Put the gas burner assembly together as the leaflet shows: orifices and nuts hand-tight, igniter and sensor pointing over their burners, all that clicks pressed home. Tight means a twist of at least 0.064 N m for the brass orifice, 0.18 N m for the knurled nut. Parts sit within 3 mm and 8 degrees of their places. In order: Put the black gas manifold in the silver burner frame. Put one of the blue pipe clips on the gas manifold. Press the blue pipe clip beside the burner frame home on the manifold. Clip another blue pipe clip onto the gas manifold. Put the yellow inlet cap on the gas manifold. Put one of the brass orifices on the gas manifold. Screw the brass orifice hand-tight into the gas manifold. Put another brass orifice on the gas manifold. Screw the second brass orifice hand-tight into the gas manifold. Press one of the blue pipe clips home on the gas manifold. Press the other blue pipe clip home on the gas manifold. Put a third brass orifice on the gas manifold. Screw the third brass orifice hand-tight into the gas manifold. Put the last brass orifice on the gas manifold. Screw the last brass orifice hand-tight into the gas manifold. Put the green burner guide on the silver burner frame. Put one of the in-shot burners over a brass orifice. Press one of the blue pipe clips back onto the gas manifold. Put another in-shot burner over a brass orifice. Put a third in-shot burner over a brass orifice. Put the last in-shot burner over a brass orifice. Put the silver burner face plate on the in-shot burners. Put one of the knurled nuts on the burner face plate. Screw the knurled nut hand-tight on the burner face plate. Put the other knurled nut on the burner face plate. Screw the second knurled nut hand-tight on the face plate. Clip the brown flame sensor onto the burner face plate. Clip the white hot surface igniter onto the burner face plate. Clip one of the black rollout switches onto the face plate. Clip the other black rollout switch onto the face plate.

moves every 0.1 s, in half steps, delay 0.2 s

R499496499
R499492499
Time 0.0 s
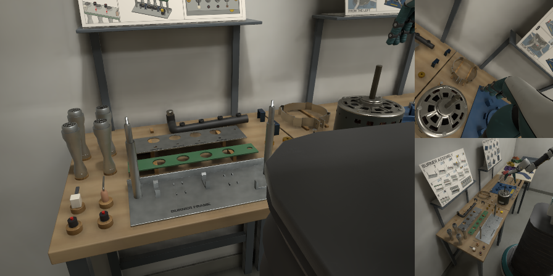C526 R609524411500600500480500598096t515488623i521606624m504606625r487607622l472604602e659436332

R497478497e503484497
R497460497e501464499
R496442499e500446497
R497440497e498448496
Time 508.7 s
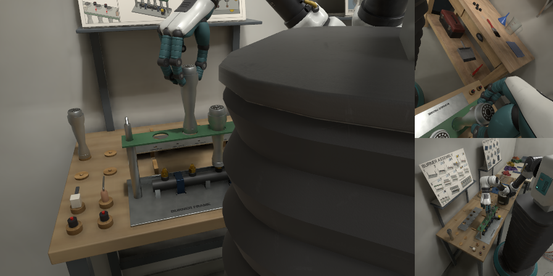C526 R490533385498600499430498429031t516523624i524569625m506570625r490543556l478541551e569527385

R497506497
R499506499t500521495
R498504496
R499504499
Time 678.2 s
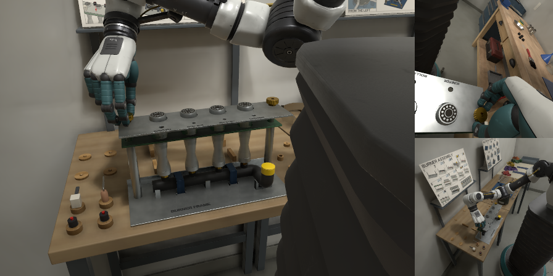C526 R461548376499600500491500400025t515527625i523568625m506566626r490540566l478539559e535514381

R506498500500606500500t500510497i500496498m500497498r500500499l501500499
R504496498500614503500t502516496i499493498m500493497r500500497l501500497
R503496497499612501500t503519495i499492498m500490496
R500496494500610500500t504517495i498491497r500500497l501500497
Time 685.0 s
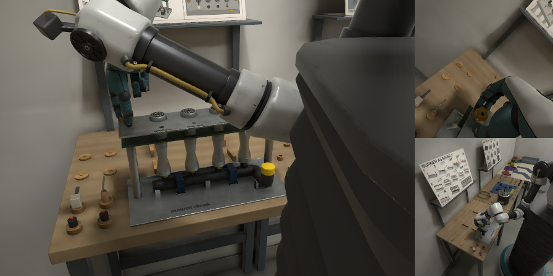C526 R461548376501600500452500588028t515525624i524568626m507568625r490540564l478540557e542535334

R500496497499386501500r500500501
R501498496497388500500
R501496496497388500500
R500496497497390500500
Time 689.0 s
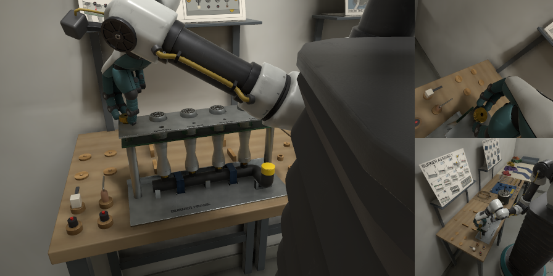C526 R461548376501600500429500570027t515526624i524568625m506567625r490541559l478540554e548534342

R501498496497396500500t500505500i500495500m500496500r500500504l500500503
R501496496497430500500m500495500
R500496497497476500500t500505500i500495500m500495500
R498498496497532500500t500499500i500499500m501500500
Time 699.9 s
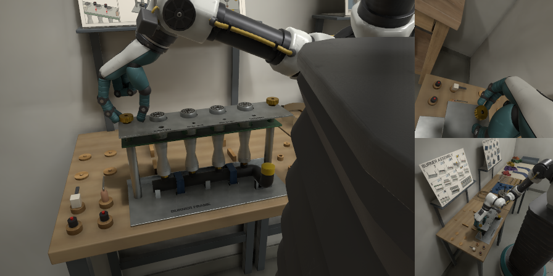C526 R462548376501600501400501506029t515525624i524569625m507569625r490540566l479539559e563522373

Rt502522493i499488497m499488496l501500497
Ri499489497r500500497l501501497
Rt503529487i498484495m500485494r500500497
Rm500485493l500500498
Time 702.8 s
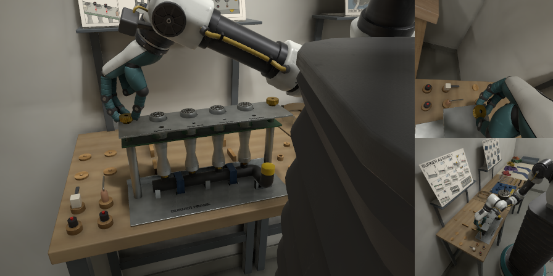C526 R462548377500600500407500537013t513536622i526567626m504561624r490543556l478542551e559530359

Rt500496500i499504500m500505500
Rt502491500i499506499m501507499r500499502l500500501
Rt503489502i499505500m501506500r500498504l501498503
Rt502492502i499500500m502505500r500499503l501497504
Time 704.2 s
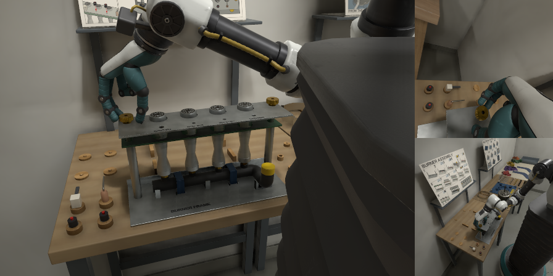C526 R462548376500600499407500537034t515522624i524571625m506572625r490541565l479539559e558530359

Rt500502501i500495500
Ri500495500
Rt500504500i500495500
Rt500505500i500495500
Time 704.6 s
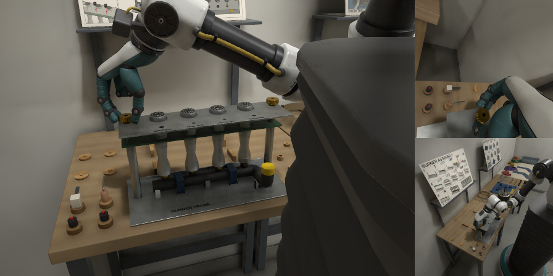C526 R461548375500600500407500537025t515528624i524565625m506570625r490541566l479539559e557531356

Rt500502499i500499499
Rt501513496i499494497m500494498r500500499l500500499
Rt502523491i498489495m500489496r500500497l500500497
Rt503529488i497486495m500487495
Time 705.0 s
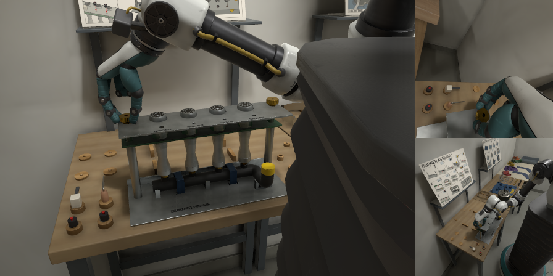C526 R461548375500600500407500537021t515530625i524561626m506571625r490541566l479539559e557531356

Rt503531486i497485494m499488495r500500497l501500497
Rt502532485i497484494m499486495r500500497
R499494501501510499500t499530485i498484494m499484494l501501498
R500494503501532499500t499531484i497484493m500483493r500501497l500501498
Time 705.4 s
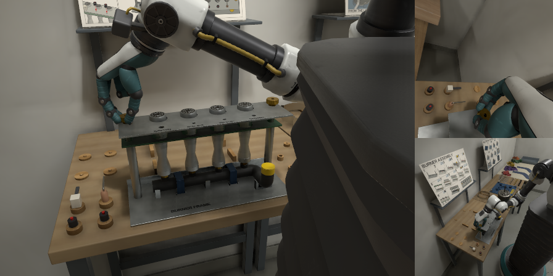C526 R461549375500600500407500537011t519536623i523558624m506567624r490541562l479539556e557531356

R500496503500552500500t498532484m500482493l500500498
R502496504501564499500t499529484i497485493m500483493r500501497l500500498
R507498504501566499500t497518490l500501498
R511498503503566497500i499484493m500484493r500501498
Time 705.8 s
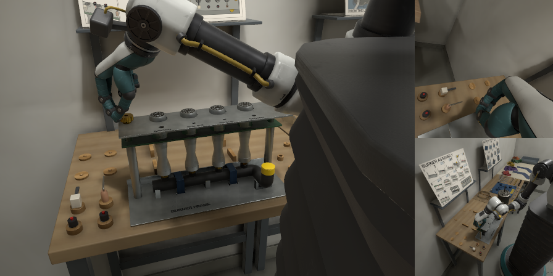C526 R460548374499600499415500552000t523550618i521554623m506564624r490541559l479540553e552533348

R513498501503564497500t497519489i498482492
R513498498501564499500r500501499l500501499
R511500497501558499500t496519489i493481492m498483493
R513500495500544497500t496520489m497482493
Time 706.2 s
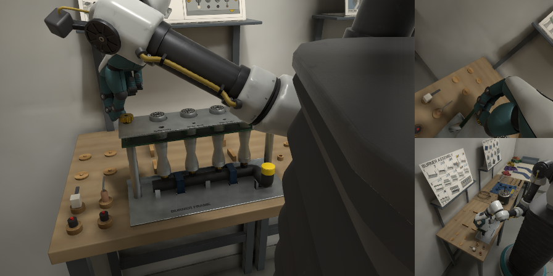C526 R459548375499600500444500583000t525552618i527556625m508564624r490542557l478541552e543535335

R513500495501530496500
R513502495500524497500t496521488m497480491
R514502494500524497500i489481492
R513502495500524497500t496522487
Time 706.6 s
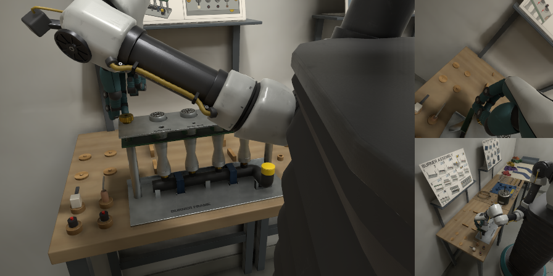C526 R459548376499600500470499596000t524551618i530556625m507565625r490543556l478542551e537534330

R511502494500520497500
hold
Rm501479491
Ri489480491
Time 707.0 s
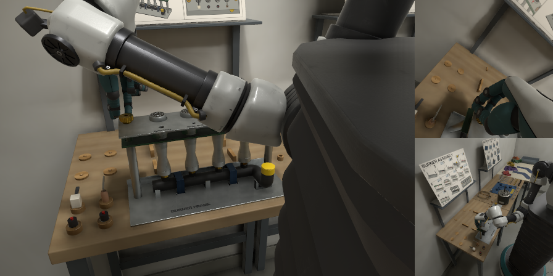C526 R459548376499600501485499599000t525552619i531556626m504565625r490543556l478542551e534533328

hold
R503496497500500500500i492476490m498479490
Ri499475489
hold
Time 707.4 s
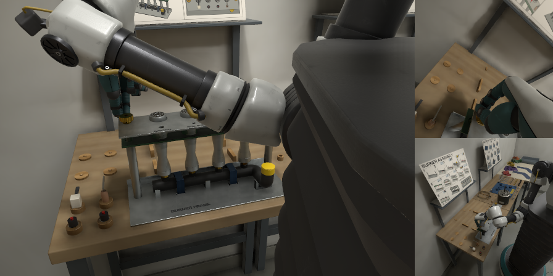C526 R459547376499600501485499599000t525554618i520558626m508564626r490543556l478542551e533533328

Rt497521487i497474488
Ri496474488
hold
Rt497517490i497477490m498485492l500500501
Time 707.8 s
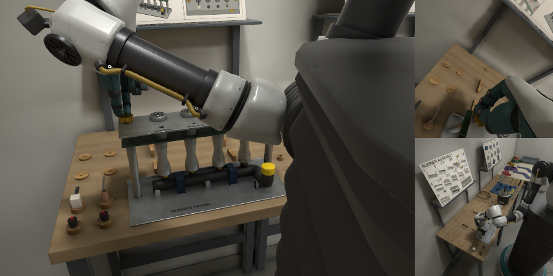C526 R459547377499600501485498599000t524553618i523559627m508561625r490543556l478542551e533533329

Rt493499499i499491495m499495496r500499502
Rt491477505i502509499m499506499r500498507l501498504
Rt491469506i503511499m500510501r500498509l501497507
Rt491468507i501511500m499510501
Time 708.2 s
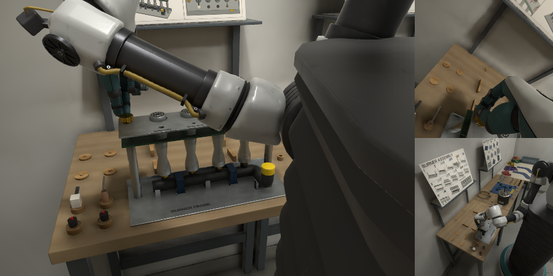C526 R459547377499600501485498599000t524554618i520559627m508561625r490542557l478542551e533533329

Rt494470505m499506501r500499503
Rt495474503m499501500r500500501l500500502
Rt499495501
Rt501505500
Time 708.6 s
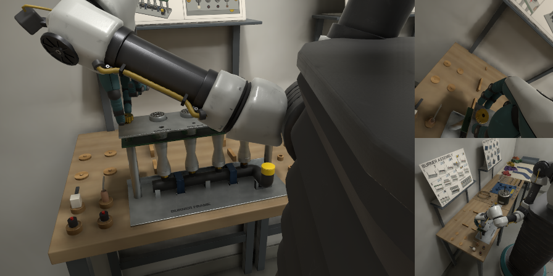C526 R460547375499600501485499599037t514520624i524571626m506572625r490540565l479539558e533533328

hold
hold
Rt501502500
hold
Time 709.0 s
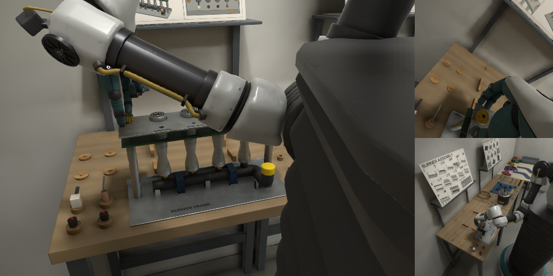C526 R459547376499600501485499599035t514521625i524572626m506572625r490540566l479539559e533533328

hold
R504500496498464496500
R508504491498428496500t500501500i500498500
R510502493499404499500t501509498i500495499m500496499r500500499l500500499
R507498496499406501500t500503500i500497500m500497500r499500500l501500500
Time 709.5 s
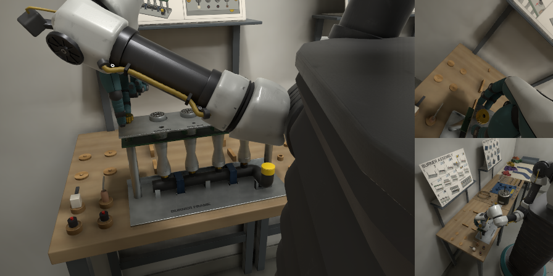C526 R460548375501600500472500596034t515522625i524571626m506572625r490540566l479539559e534533329

R503496497500436503500t501510498i499494499m500495499r500500499l500500499
R500496497t501517495i499491497m500492497r500500497l500500498
Rt499497500i500501500m500499500r500500501l500500501
R498496496500500500500t499499500i500499500m500498500
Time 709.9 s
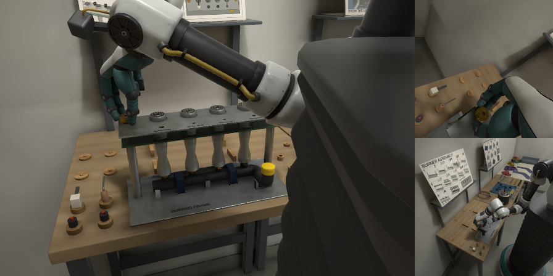C526 R461548375501600500429500571025t516528624i523567625m506569625r490540565l479539559e548535340

Rt501515495i499492498m500491497r500501500l500501500
Rt503530488i498485495m499485494r500500497l501500497
Rt504532485i498484494m499482492r500500497l501500497
Rt503526489i499488496m500484493r500500497l501501497
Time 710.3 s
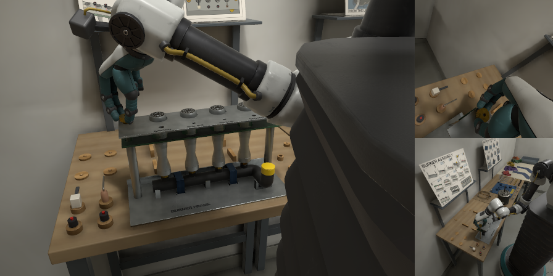C526 R461548375500600500427500569016t515533622i523562624m506567625r490541565l478539559e548535340

Rt503528487i498487495m500482492r500500497l501500498
Rt503530486i498487495l500500498
Rt503533484i497485494m499479491r500500497l500500498
Rl500500498
hold
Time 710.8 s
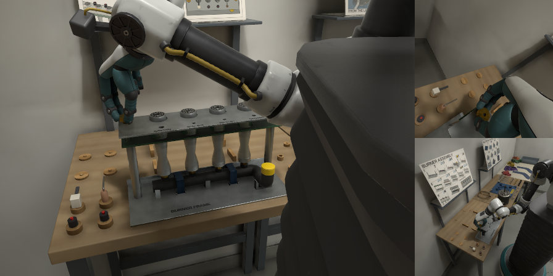C526 R461548375500600500427500569014t516534622i523561624m506567625r490540561l479539555e548535340

R501498499500512500500r500501498l500501498
R501498499500534500500
R501498499501554499500
R501498499501564499500i499485495r499501499l500501499
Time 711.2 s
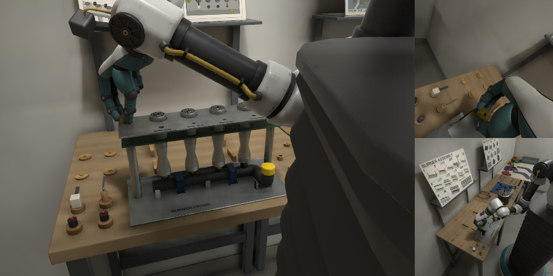C526 R461548375500600500429500570014t515534623i522561624m506567625r490540558l479540553e548535340

R506498500501566499500t500529485m499478490
R510498501500566497500t499524487i498488495m499478491r500501499
R513498498500564497500t497516491i497487495m498479491r500502499
R514498497500564497500
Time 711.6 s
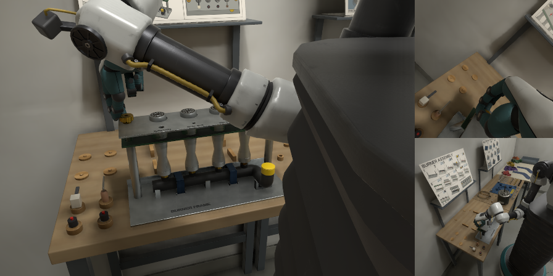C526 R459548375499600500459500591000t523551617i523555623m507566625r490542557l478541551e539534331

R517498494500566497500t497517491i498485494m497478491
R514500491500566497500i499484493m499478490
R515500490500554497500t497518490m500477490
R515500487500530497500t497518489i498484493m500476489
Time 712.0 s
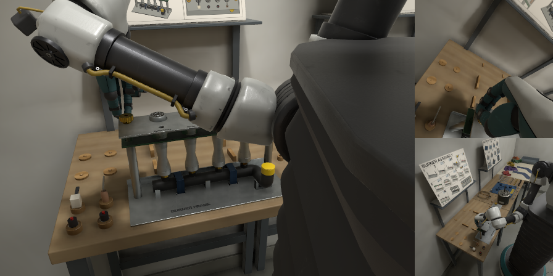C526 R459548376499600500499500600000t523552617i522556624m505565625r490543556l478542551e530532328

Rt496519488
R512502487t495520488m495476489
Ri494482492
R501496496500500500500
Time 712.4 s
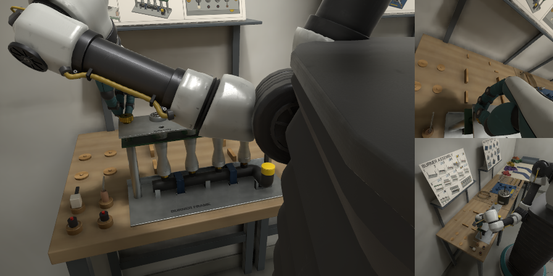C526 R459548376499600501522499598000t526551618i525556624m512565626r490543556l478542551e525530328

Ri496480491
R505496491
Ri501479491
Rm496480491
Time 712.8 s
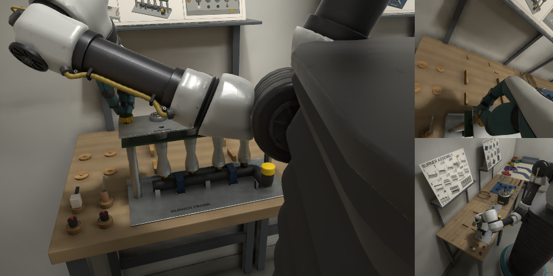C526 R459548377499600502522498598000t523553618i519558625m509561625r490543556l478542551e525530328

Rt497516490i501480491
Rt496503498i504489495m499489495r500499502l500499501
Rt495481505i506502499m504501498r500499504l501498506
Rt494469507i506511500m503511500r500498509l501498505
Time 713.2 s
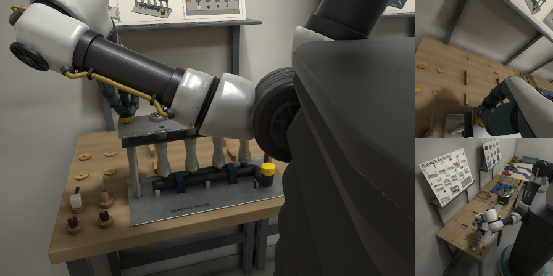C526 R459547377499600502522498598000t521554617i517559625m503561625r490543556l478542551e525530328

Rt493469507i502511500m501511500r500498507
Rt495470506i502509501m502509501l500500502
Rt497477503m502503500r500500502l500500502
Rt500496500m501500500r500500502
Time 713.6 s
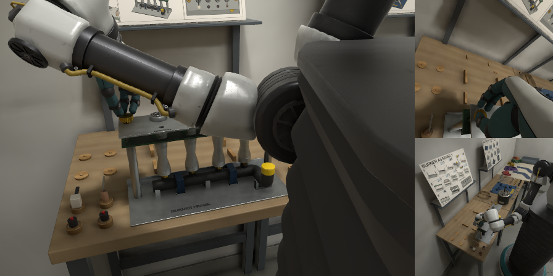C526 R460546376499600502522499598017t517536621i523568625m505569625r490541564l479539556e524530328

Rt501504500m500499500r500500501l500500502
hold
hold
hold
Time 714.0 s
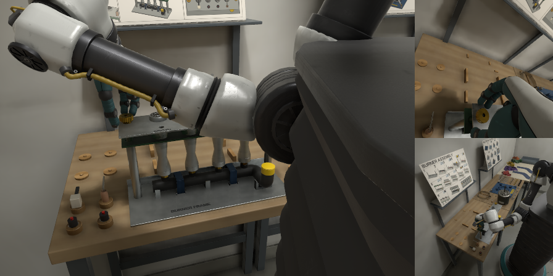C526 R459548376499600501522499598039t514518624i524571626m507572625r490541566l478539558e525530328

hold
hold
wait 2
R501496499499502499500
R501496499497502497500
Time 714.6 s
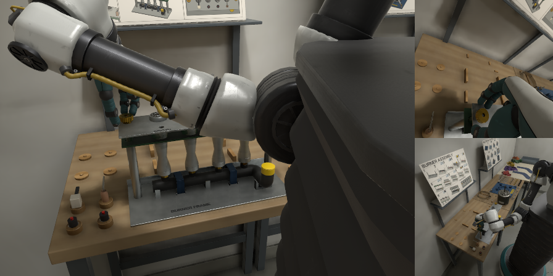C526 R459548376499600501522499598035t515522625i524571626m507572625r490541566l478539559e525530328

hold
hold
R511502494500492500500
R517508491500480500500
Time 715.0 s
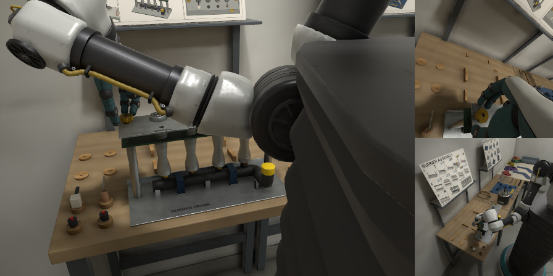C526 R460547376500600500523500597035t515522625i524571626m507572625r490541566l478539559e524530329

R517508491500450500500
R508500494500420500500t500503500i500497500m500496500
R504498496500400500500t500511498i499494499m500496499r500500499
R500498497500402500500t502524493i498487497m499490497r500500497l501500498
